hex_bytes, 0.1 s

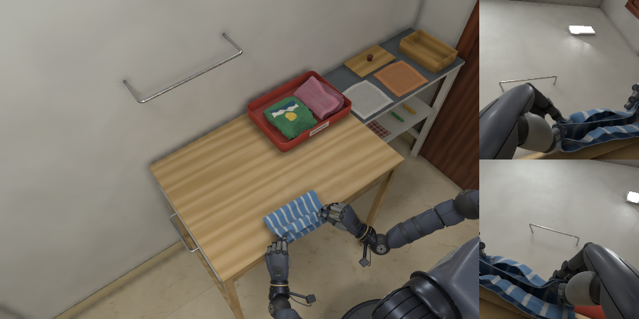R 188 1246 635, -87 26 42, -16 -96 24, 0, tips 14 44 124, 22 53 127, 2 49 125, -13 47 122, -28 49 109. L 55 1247 549, 17 22 96, 16 96 -25, 0, tips 13 -41 123, 16 -55 124, 7 -45 62, -10 -43 56, -22 -42 51. Base. Camera 2099, -7 81 58, 100 8 0

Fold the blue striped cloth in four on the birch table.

800800800800800800FFF8008008008008008008008008008008008008008008008017FA800800800800FFF7E68E18677D974086080080783580080681A806813821800800800
